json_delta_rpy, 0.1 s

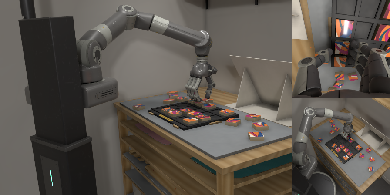R 634 -205 75, -4 2 -100, -92 39 4, 54, tips 0 -39 176, 30 37 178, 0 38 178, -30 37 178. Base. Camera -777 -997 482, 75 62 -24, 62 -78 -6

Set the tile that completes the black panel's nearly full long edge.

{"arm": {"position": {"x": 8.1, "y": 2.0, "z": 4.3}, "rotation": {"roll": 0.0, "pitch": -0.2, "yaw": 7.8}, "grip": 0.37}}
